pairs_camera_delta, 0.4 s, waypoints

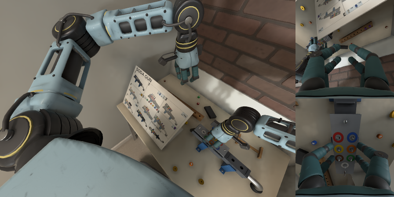R 324 203 528, 0 60 80, -77 51 -38, 52, tips 19 -33 130, 19 35 131, -19 35 131, -19 -34 131. L 153 -84 424, 27 54 79, -17 -79 60, 19, tips 19 18 131, 19 -18 131, -19 -17 131, -19 17 131. Base. Camera 1498, 0 -60 -80

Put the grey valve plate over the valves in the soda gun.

R: position x=+0 y=+0 z=+0 grip=+20 thumb thumb_x=+0 thumb_y=-11 thumb_z=+0 index index_x=+0 index_y=+9 index_z=+0 middle middle_x=+0 middle_y=+10 middle_z=+0 ring ring_x=+0 ring_y=-11 ring_z=+0 | L: grip=+1 thumb thumb_x=+0 thumb_y=+0 thumb_z=+0 index index_x=+0 index_y=+0 index_z=+0 middle middle_x=+0 middle_y=+0 middle_z=+0 ring ring_x=+0 ring_y=+0 ring_z=+0 | base forward=+0 left=+0 turn_left=+0.0
